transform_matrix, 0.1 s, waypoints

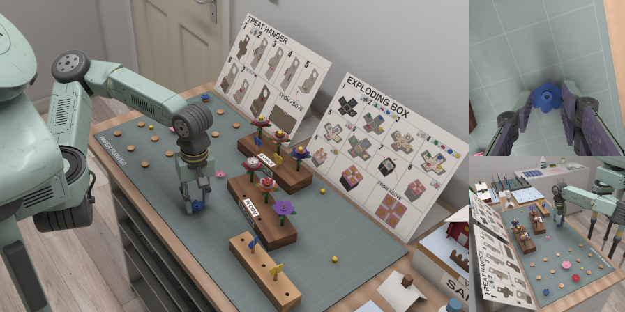R 529 -35 37, 0 0 -100, -96 29 0, 33. Base. Camera 78 -826 955, 44 62 -65, 82 -57 1
matrix: -0.286 -0.958 -0.003 0.529 -0.958 0.286 -0.002 -0.035 0.003 0.002 -1.000 0.037; gripper: 0.033
base: 0.000 0.000 0.000

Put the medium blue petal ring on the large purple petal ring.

matrix: -0.276 -0.961 -0.001 0.543 -0.961 0.276 -0.001 -0.057 0.001 0.001 -1.000 0.068
